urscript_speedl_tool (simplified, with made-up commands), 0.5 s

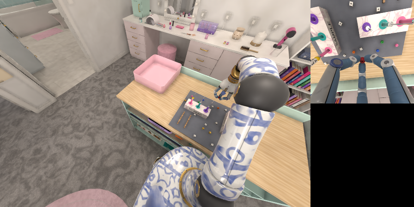R 430 547 424, 2 100 0, -29 0 96, 11, tips 0 -13 146, 12 7 146, -11 6 146. Base. Camera 715, 0 83 56, 100 0 0

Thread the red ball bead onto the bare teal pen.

speedl(in_tool([0.168, 0.042, -0.077, 0.00, 0.00, -0.23]), a=5)
rq_move(255)
set_thumb([0.000, 0.000, 0.000])
set_index([0.000, 0.000, 0.000])
set_middle([0.000, 0.000, 0.000])
set_base([0.000, 0.000, 0.000])
